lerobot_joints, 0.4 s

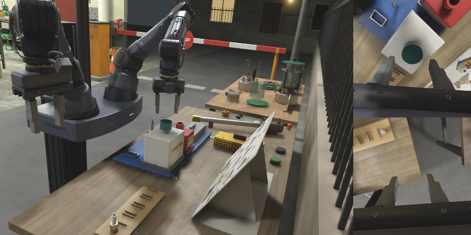R joints 38 11 -3 82 -15 73 -28, 351 -541 336, 0 0 -100, -17 -99 0, 48. L joints -10 50 42 96 -48 70 -162, 403 -47 242, 0 0 -100, 81 58 0, 60. Torso joints 580. Base. Camera 851 -965 592, -38 86 -35, 90 43 7
{"right_j1.pos": 37.8, "right_j2.pos": 11.4, "right_j3.pos": -3.1, "right_j4.pos": 82.1, "right_j5.pos": -14.9, "right_j6.pos": 73.5, "right_j7.pos": -28.3, "right_grip.pos": 43, "left_j1.pos": -10.1, "left_j2.pos": 49.6, "left_j3.pos": 41.8, "left_j4.pos": 95.7, "left_j5.pos": -48.4, "left_j6.pos": 70.1, "left_j7.pos": -161.9, "left_grip.pos": 54, "t1.pos": 580.3, "forward.pos": 0.0, "left.pos": 0.0, "turn_left.pos": 0.0}

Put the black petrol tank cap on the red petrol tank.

{"right_j1.pos": 37.5, "right_j2.pos": 11.0, "right_j3.pos": -3.0, "right_j4.pos": 82.5, "right_j5.pos": -15.1, "right_j6.pos": 73.4, "right_j7.pos": -27.9, "right_grip.pos": 43, "left_j1.pos": -9.7, "left_j2.pos": 49.3, "left_j3.pos": 41.9, "left_j4.pos": 96.1, "left_j5.pos": -48.3, "left_j6.pos": 69.9, "left_j7.pos": -162.0, "left_grip.pos": 54, "t1.pos": 580.3, "forward.pos": -8.5, "left.pos": 54.1, "turn_left.pos": -3.7}
